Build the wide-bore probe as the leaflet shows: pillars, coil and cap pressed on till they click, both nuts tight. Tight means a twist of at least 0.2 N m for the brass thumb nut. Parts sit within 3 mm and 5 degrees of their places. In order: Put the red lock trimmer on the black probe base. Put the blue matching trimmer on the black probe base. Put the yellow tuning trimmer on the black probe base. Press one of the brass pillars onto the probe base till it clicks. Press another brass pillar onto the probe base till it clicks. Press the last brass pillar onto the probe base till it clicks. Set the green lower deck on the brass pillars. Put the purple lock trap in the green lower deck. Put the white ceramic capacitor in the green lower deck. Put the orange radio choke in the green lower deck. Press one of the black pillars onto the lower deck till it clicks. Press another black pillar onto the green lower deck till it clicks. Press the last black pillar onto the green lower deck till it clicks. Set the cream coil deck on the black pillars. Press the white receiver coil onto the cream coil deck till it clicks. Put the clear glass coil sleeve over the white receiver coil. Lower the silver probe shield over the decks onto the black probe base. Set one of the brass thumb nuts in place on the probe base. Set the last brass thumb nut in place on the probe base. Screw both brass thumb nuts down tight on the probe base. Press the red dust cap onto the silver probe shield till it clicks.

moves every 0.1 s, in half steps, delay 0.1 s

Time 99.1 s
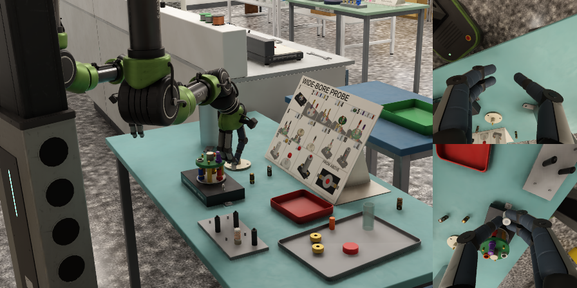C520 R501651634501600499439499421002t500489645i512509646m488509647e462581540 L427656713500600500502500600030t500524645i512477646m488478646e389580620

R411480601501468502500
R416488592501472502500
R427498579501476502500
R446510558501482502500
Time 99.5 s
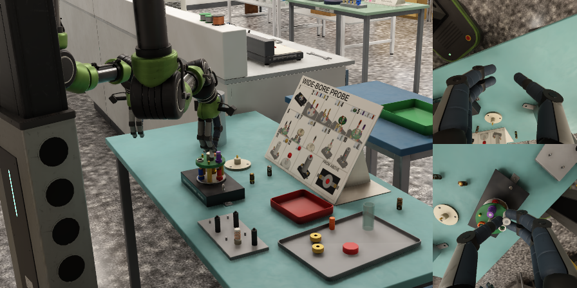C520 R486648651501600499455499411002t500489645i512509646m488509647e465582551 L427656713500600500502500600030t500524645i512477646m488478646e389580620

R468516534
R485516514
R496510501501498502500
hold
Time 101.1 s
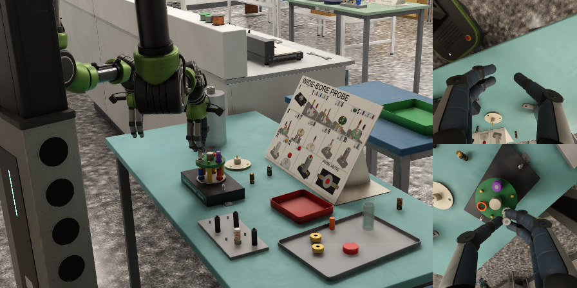C520 R479651658500600499463499407002t500489645i512509646m488509647e465581557 L427656713500600500502500600030t500524645i512477646m488478646e389580620

R500512497
R499512498
R499512498
R499510498
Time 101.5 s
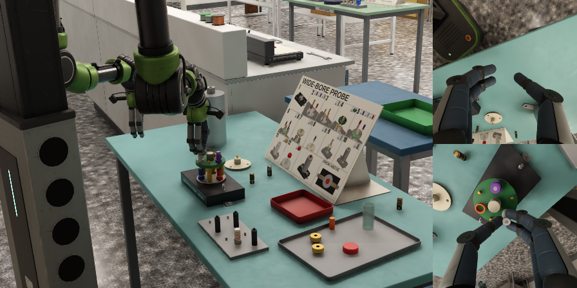C520 R479653658500600499463499407002t500489645i512509646m488509646e465581557 L427656713500600500502500600030t500524645i512477646m488478646e389580620

R499508498
hold
hold
hold
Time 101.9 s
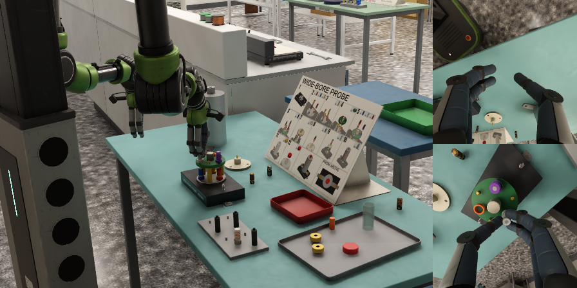C520 R479655658500600499463499407002t500489645i512509646m488509646e465581558 L427656713500600500502500600030t500524645i512477646m488478646e389580620

R500498497t500507497i500495498m500495498
R500496497t500501499i500500499m500500499
Rt500495500i500506500m500506500
Rt500492500i500507500m500508500
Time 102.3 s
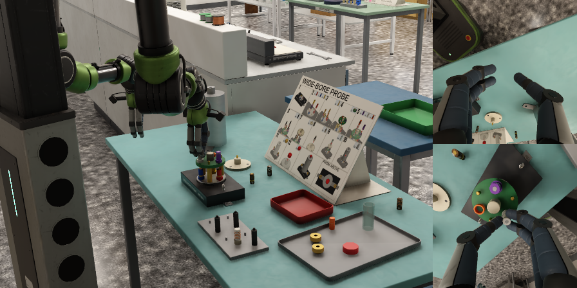C520 R479654658500600499463499407004t500489645i512510646m488510646e465581558 L427656713500600500502500600030t500524645i512477646m488478646e389580620

Rt500492500i500507500m500508500
R499496498t500495500
R499486498t500499500i500502500m500502500
R500476497
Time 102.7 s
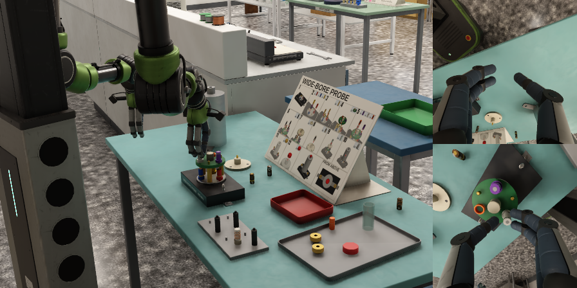C520 R479654658500600499463499407019t500481645i512517646m488517646e465581557 L427656713500600500502500600030t500524645i512477646m488478646e389580620

R506464491500504500500
R517462483500510500500
R540470463500518500500
R564486445500528500500
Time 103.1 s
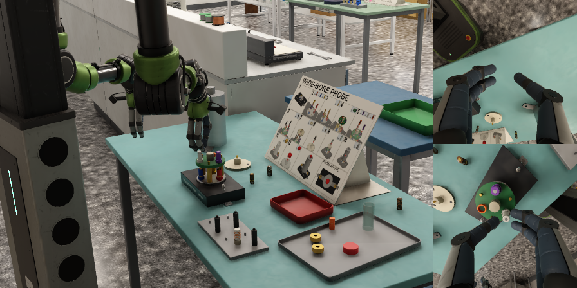C520 R481649656500600499460499408019t500482645i512518646m488517646e465581556 L427656713500600500502500600030t500524645i512477646m488478646e389580620

R585502427500538500500
R595510420500544500500
R597516419500546500500
R592516422502548499500
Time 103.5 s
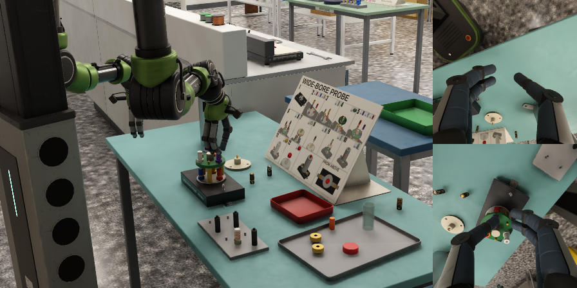C520 R495649645499600500441499419019t500482645i512518646m488517646e464582549 L427656713500600500502500600030t500524645i512477646m488478646e389580620

R588516425500548497500
R585516427500548497500
R584514428499548498500
R584514428499548498500
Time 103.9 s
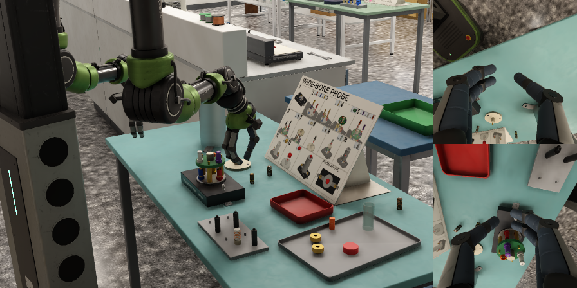C520 R510652633499600501421499439019t500482645i512518646m488517646e463582544 L427656713500600500502500600030t500524645i512477646m488478646e389580620

R582514429499548498500
R582516429499548498500
R582516429499548498500
R582516429499548498500
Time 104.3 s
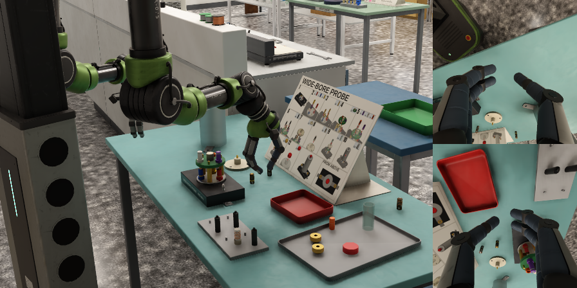C520 R525654621499600501407499464019t500482645i512518646m488517646e462582544 L427656713500600500502500600030t500524645i512477646m488478646e389580620

R582514429499548498500
R584514428499548498500
R588514427499548498500
R590516423499548498500
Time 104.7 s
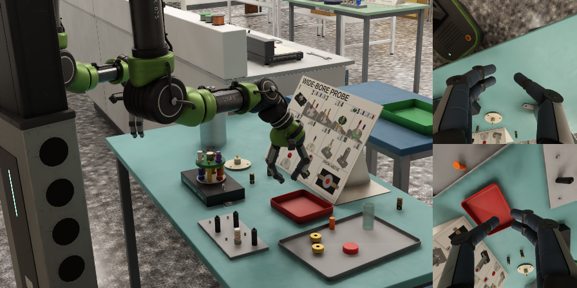C520 R539657609499600501400499491019t500482645i512518646m488517646e463582547 L427656713500600500502500600030t500524645i512477646m488478646e389580620

R595516420499548498500
R597520419499548498500
R590526423499542498500
R577532436499536498500
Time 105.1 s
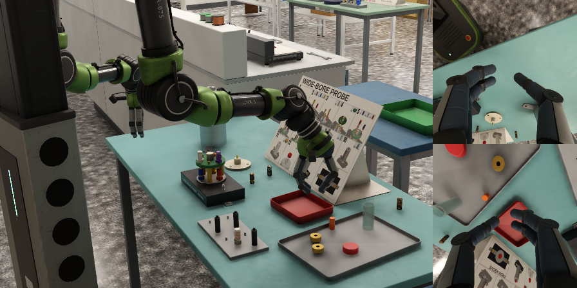C520 R556660596499600501402499520019t500482645i512518646m488517646e469582551 L427656713500600500502500600030t500524645i512477646m488478646e389580620

R551532455499524498500
R527530475499514498500
R510520490
hold
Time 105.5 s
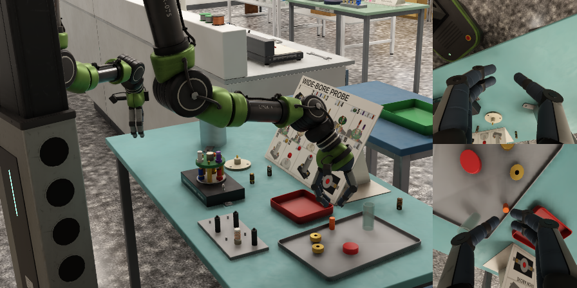C520 R564666589499600501406499533019t500482645i512518646m488517646e476581555 L427655713500600500502500600030t500524645i512477646m488478646e389580620

hold
hold
hold
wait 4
R497510500
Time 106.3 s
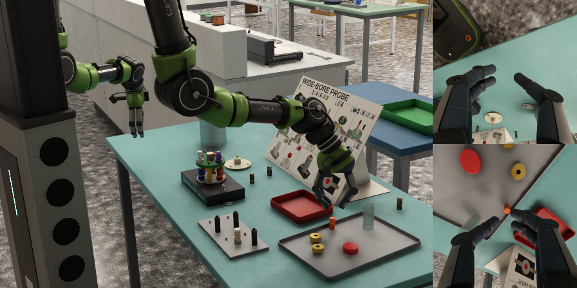C520 R565667589500600501406500533019t500482645i512518646m488517646e477580555 L427656713500600500502500600030t500524645i512477646m488478646e389580620

R497524500
R497534500499502498500
R499536498
R499536498
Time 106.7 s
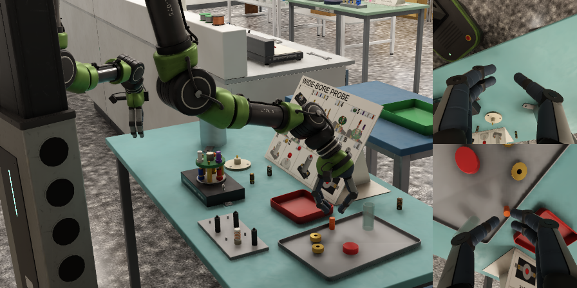C520 R564671589500600500406500534019t500482645i512518646m488517646e478580556 L427655713500600500502500600030t500524645i512477646m488478646e389580620

R499532498500500500500
R496526498
R499518498t500503500i500496500m500496500
R499512498t500504500
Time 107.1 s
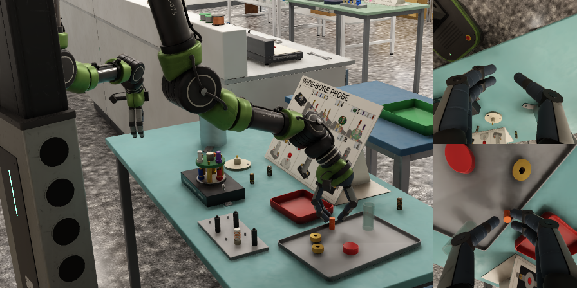C520 R564676589500600500406500534018t500482645i512518646m488517646e481580557 L427655713500600500502500600030t500524645i512477646m488478646e389580620

R500506500i500495500m500496500
Rt500504500i500495500m500495500
Rt500504500i500495500
Rt500504500i500495500m500495500
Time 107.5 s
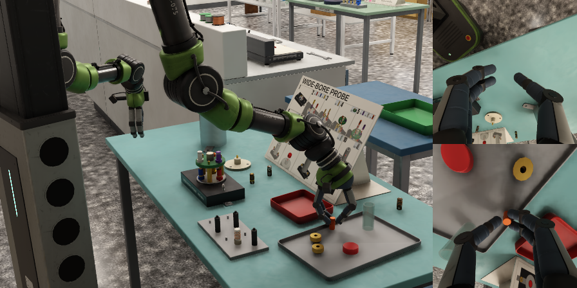C520 R564678589500600500406500534009t500487645i512512647m488512646e482579558 L427655713500600500502500600030t500524645i512477646m488478646e389580620

Rt500502500i500495500m500495500
Ri500499499m500499499
Rt500504498i500497498m500497498
R499494498t500508496i500496497m500495497
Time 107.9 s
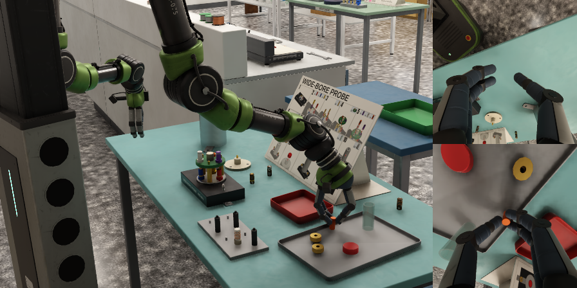C520 R564678589500600500406500534005t500488646i512510647m488510647e482579558 L427655713500600500502500600030t500524645i512477646m488478646e389580620

R499484498i500495498
R495468506i500495498m500494498
R487452520t500506498
R475444541
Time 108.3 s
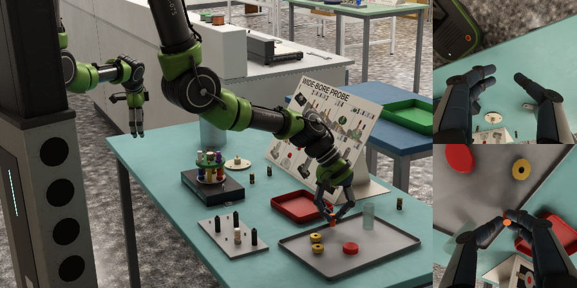C520 R564675590500600500406500534003t500490644i512509646m488510646e481580557 L427655713500600500502500600030t500524645i512477646m488478646e389580620

R462446566m500493497
R451452588
R443460604
R438466611
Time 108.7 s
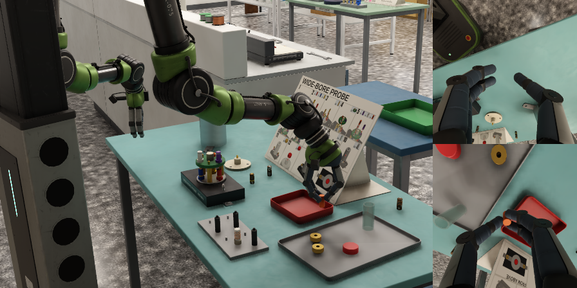C520 R558666601501600500406501534003t500490644i512509646m488510646e477580557 L427655713500600500502500600030t500524645i512477646m488478646e389580620

R434470613
R432472613
R428472611
R420472607
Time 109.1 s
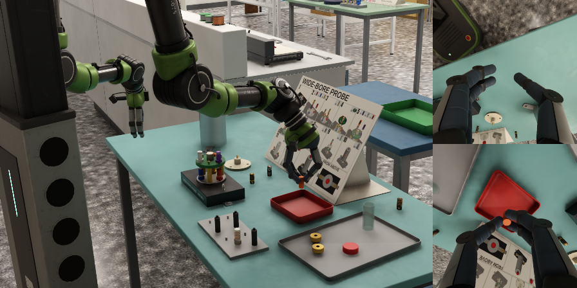C520 R547661620501600500406501534003t500490644i512509646m488510646e477580562 L427656713500600500502500600030t500524645i512477646m488478646e389580620

R415470603
R410470597
R406470592
R400472584
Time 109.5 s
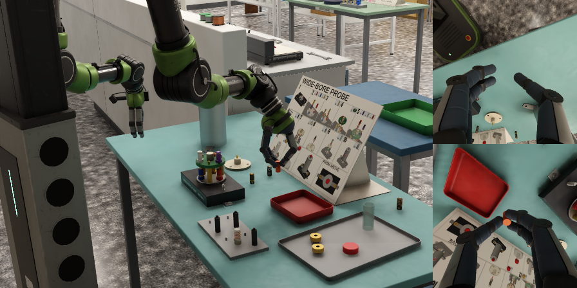C520 R532656638501600500406501534003t500490644i512509646m488510646e476578569 L427656713500600500502500600030t500524645i512477646m488478646e389580620

R395472580
R390472574
R388472570
R386472567
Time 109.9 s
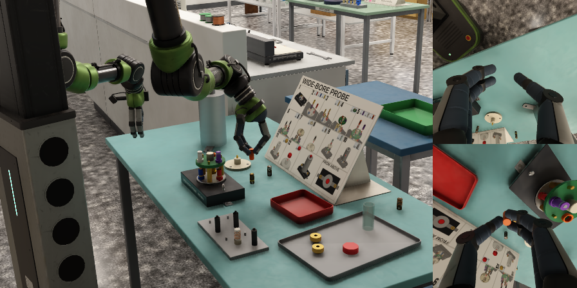C520 R514651651501600500406501534003t500490644i512509646m488510646e473577576 L427656713500600500502500600030t500524645i512477646m488478646e389580620

R387472566
R394480561
R405492553
R429506538
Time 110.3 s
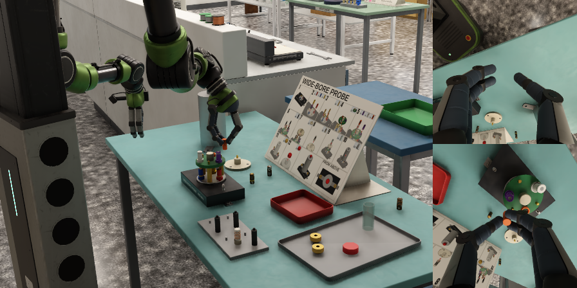C520 R495648663501600500406501534003t500490644i512509646m488510646e469575584 L427656713500600500502500600030t500524645i512477646m488478646e389580620

R458514521
R483516507
hold
R499504498
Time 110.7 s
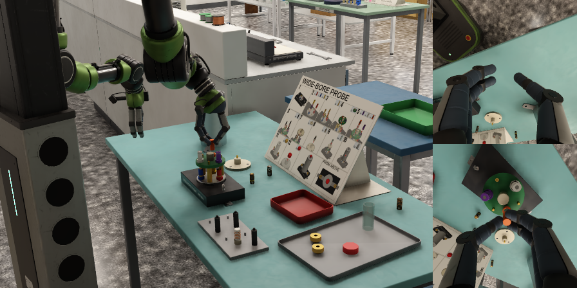C520 R488650667501600500406501534003t500490644i512509646m488510646e466572589 L427656713500600500502500600030t500524645i512477646m488478646e389580620

hold
hold
hold
hold
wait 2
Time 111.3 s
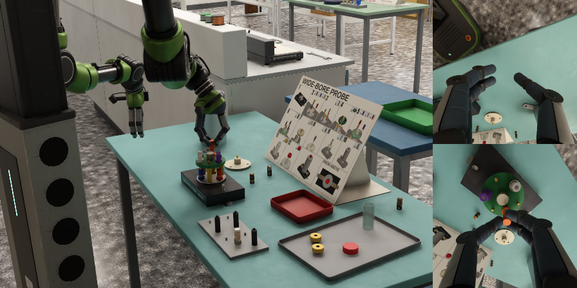C520 R488650667500600500406500534003t500490644i512509646m488510646e466572589 L427656713500600500502500600030t500524645i512477646m488478646e389580620

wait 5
R499500496
R498504494
R498508494
R498510497
R498512497
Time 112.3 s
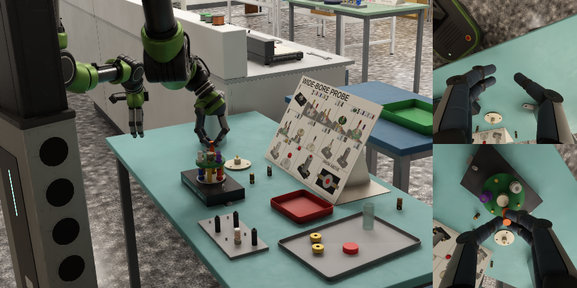C520 R488651666500600500406500534003t500490644i512509646m488510646e466572589 L427656713500600500502500600030t500524645i512477646m488478646e389580620

R499512498
R500512497
R500510497
R499512496
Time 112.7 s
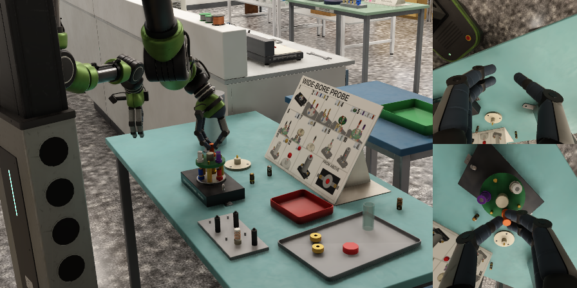C520 R488653667500600500406500534002t500490644i512508646m488510646e466572590 L427656713500600500502500600030t500524645i512477646m488478646e389580620

R499498496
Ri500497500
hold
hold
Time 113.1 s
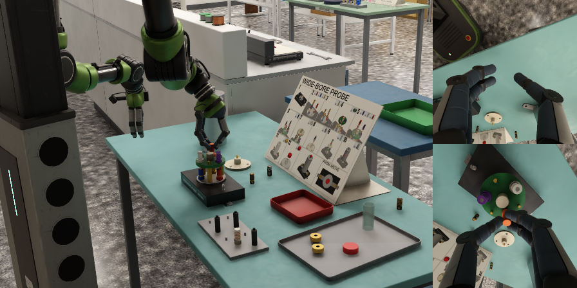C520 R488653667500600500406500534002t500490644i512508646m488510646e466572590 L427656713500600500502500600030t500524645i512477646m488478646e389580620

hold
hold
R500496497
R500494497
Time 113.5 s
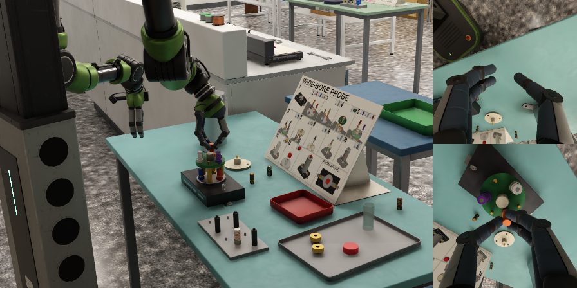C520 R488653666500600500406500534002t500490644i512508646m488510646e466572590 L427656713500600500502500600030t500524645i512477646m488478646e389580620

R500488497
R500484497
R498484497
R498488497
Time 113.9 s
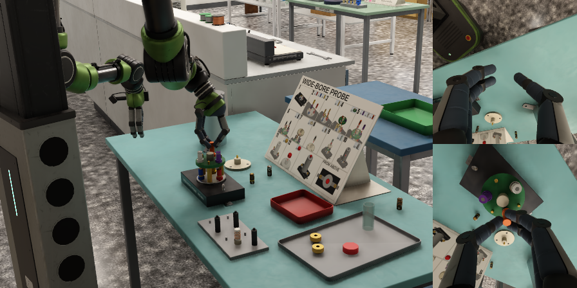C520 R488651666500600500406500534002t500490644i512508646m488510646e466572589 L427656713500600500502500600030t500524645i512477646m488478646e389580620

hold
R500496497
hold
hold
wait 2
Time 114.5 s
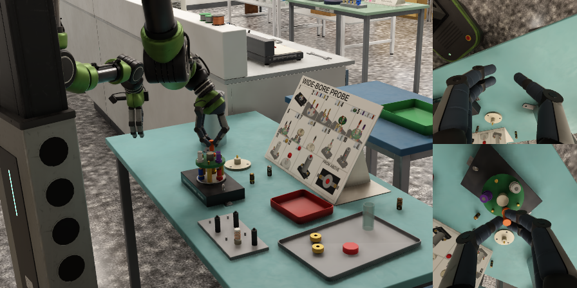C520 R488650666500600500406500534002t500490644i512508646m488510646e466572589 L427656713500600500502500600030t500524645i512477646m488478646e389580620

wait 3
R500500500
R501504502501500502500
R500508503i500496498
R500510500
R499512498
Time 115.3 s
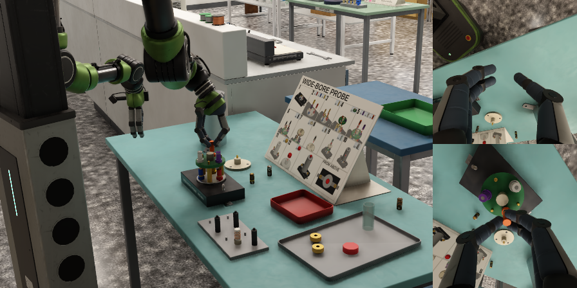C520 R488651667500600500406500534002t500490644i512508646m488510646e467572589 L427656713500600500502500600030t500524645i512477646m488478646e389580620

R499512498502500499500
R499514498
R500512497
R500510497
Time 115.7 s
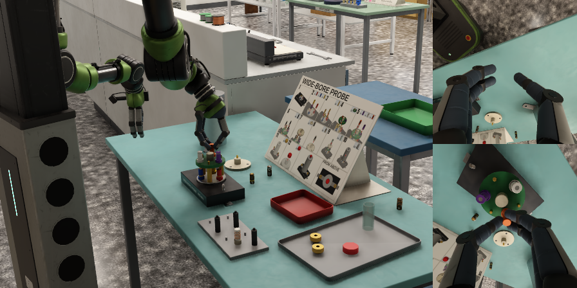C520 R488654667500600501406500534002t500490644i512508646m488510646e466572590 L427656713500600500502500600030t500524645i512477646m488478646e389580620

R500508497
hold
hold
hold
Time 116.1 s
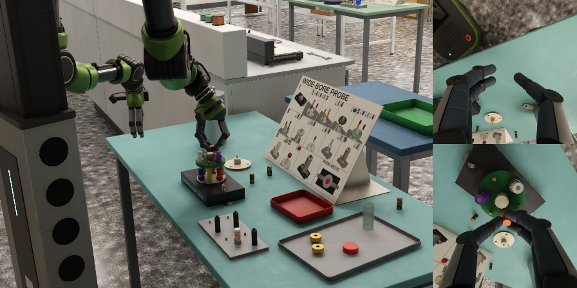C520 R488655667500600501406500534002t500490644i512508646m488510646e467571591 L427656713500600500502500600030t500524645i512477646m488478646e389580620

Rt500503499i500498499m500496499
R500498497t500501500i500499500m500499500
Rt500499500i500501500m500501500
Rt500497500i500503500m500503500
R499498498t500496500i500504500m500504500
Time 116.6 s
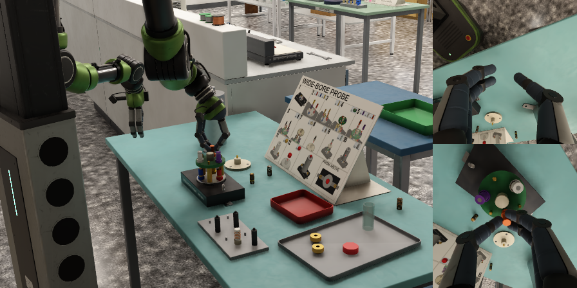C520 R488655667500600501406500534005t500488645i512509646m488511646e467571591 L427656713500600500502500600030t500524645i512477646m488478646e389580620

R499496498t500495500i500507500m500505500
R499486498i500508500m500506500
R499474496t500497500i500505500m500503500
R500464487500496500500
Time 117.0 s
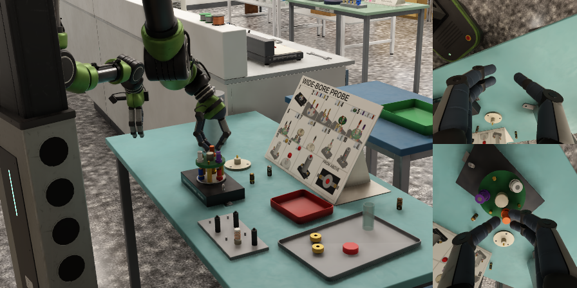C520 R488654667500600501406500534015t500483645i512516646m488516646e467571591 L427656713500600500502500600030t500524645i512477646m488478646e389580620

R504460475500494500500t500499501
R510470450500486500500
R516486421500480500500
R521504395500472500500
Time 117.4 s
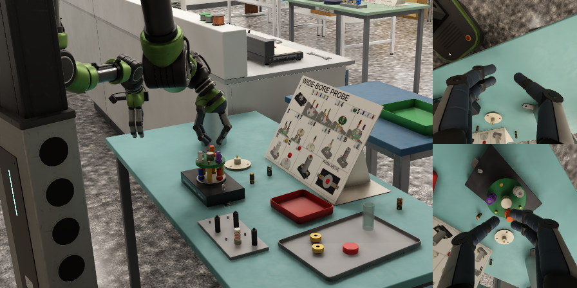C520 R489648662500600501404500529018t500482646i512517646m488517646e466574584 L427656713501600500502500600030t500524645i512477646m488478646e389580620

R524514381500468500500
R526518374500464500500
R525520372500460500500
R526520371500458500500
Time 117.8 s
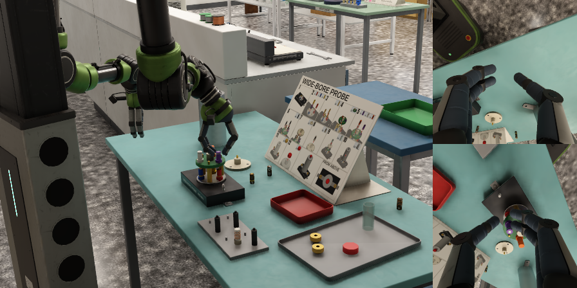C520 R493650643499600501401499510018t500482646i512517646m488517646e466581563 L427656713501600500502500600030t500524645i512477646m488478646e389580620

R526520371499458498500
R526520371499458498500
R525520372500458497500
R525522372502460499500
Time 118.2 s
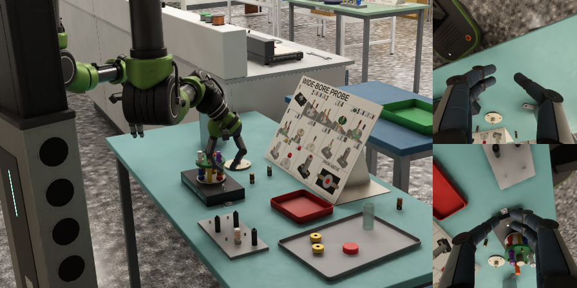C520 R498654621499600500401499485018t500482646i512517646m488517646e462581539 L427656713500600500502500600030t500524645i512477646m488478646e389580620

R523524373502462499500
R521528387500468500500
R515532406500474497500
R510532440500484497500
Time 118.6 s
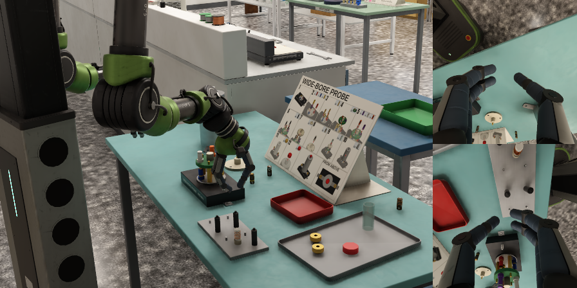C520 R502658601499600500407499464018t500482646i512517646m488517646e453577521 L427655713500600500502500600030t500524645i512477646m488478646e389580620

R505532466500490500500
R502522489500496500500
hold
hold
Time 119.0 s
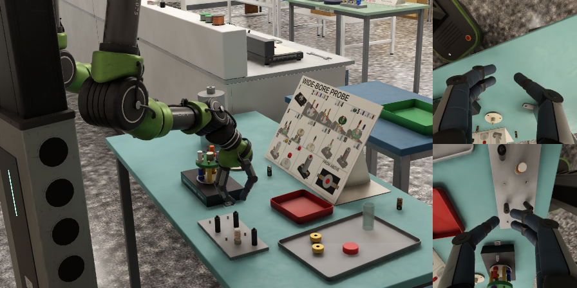C520 R503663595499600500409500459018t500482646i512517646m488517646e447575519 L427655713500600500502500600030t500524645i512477646m488478646e389580620

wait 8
R500500500
hold
hold
R500518500
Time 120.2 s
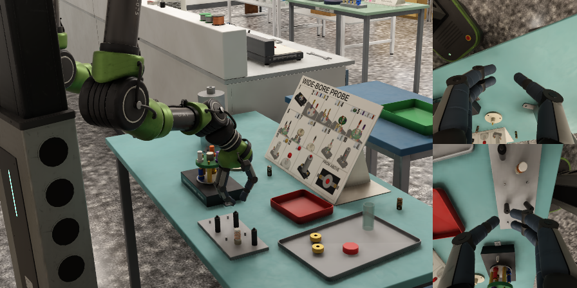C520 R504663595500600500409500459018t500482646i512517646m488517646e447576519 L427655713500600500502500600030t500524645i512477646m488478646e389580620

R500538500
R500552500
R498550501
R499538498
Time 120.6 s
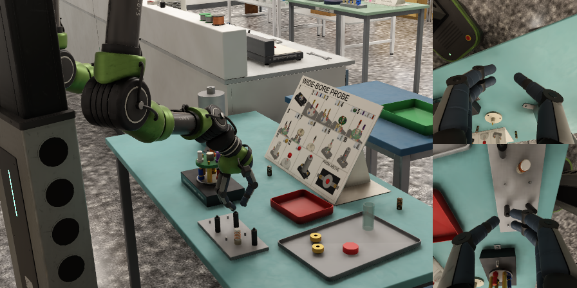C520 R504668595500600500409500459018t500482646i512517646m488517646e448576521 L427655713500600500502500600030t500524645i512477646m488478646e389580620

R499524498t500505500i500497501m500497501
R499514498t500506500i500496501m500496501
Rm500495500
Rt500506500i500494500m500494500
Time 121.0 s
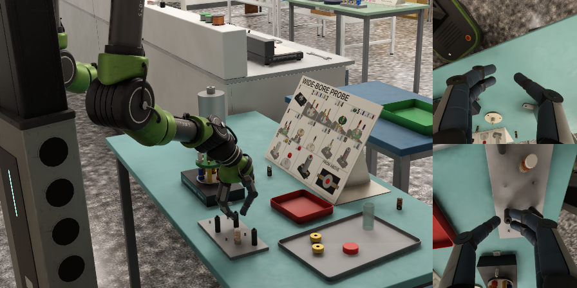C520 R504674595500600500409500459013t500485646i512515647m488515647e449577523 L427655713500600500502500600030t500524645i512477646m488478646e389580620

Rt500506500i500494500m500494500
Rt500506500i500494500m500494500
Rt500503499i500497499m500497499
Rt500507496i500494497m500495497
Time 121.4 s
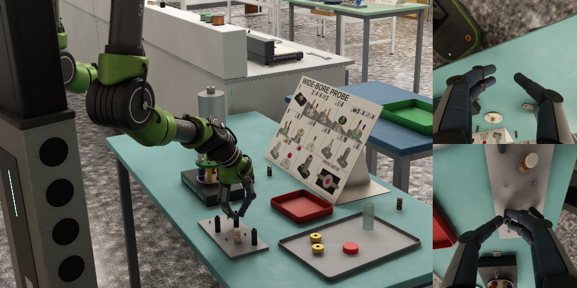C520 R504674595500600500409500459004t500490647i512511648m488511648e450577523 L427655713500600500502500600030t500524645i512477646m488478646e389580620

Rt500510494i500491495m500492495
R500494500t500511494m500491496
R500482500t500511495i500490496m500491496
R498460501500496500500
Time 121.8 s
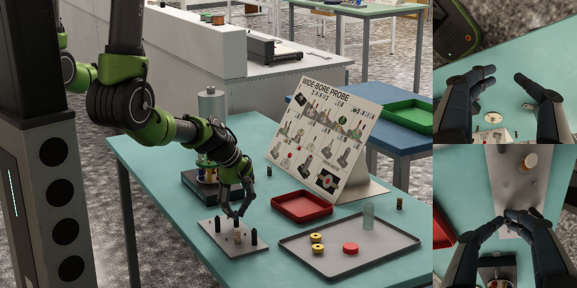C520 R504674595500600500409500459002t500491645i512511647m488510646e450577523 L427655713500600500502500600030t500524645i512477646m488478646e389580620

R498434504500492500500
R496416508500486500500
R494406515500482500500
R489406526500478500500
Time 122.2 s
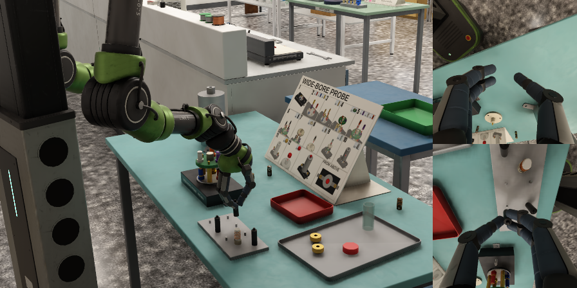C520 R503665596500600500410500455002t500491645i512511647m488510646e448576519 L427655713500600500502500600030t500524645i512477646m488478646e389580620

R487412537500478500500
R482422550500476500500
R479430565500474500500
R474440576500472500500
